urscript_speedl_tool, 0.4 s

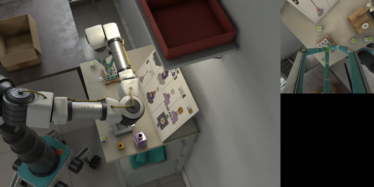R -171 1251 853, 9 99 14, -78 16 -61, 12, tips 0 -8 198, 14 7 199, -12 6 199. Camera 1389, -1 87 49, 100 1 0

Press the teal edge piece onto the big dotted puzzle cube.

speedl(in_tool([-0.006, -0.009, 0.049, -0.27, 0.15, 0.58]), a=5)
rq_move(255)
set_thumb([0.000, 0.000, 0.000])
set_index([0.000, 0.000, 0.000])
set_middle([0.000, 0.000, 0.000])
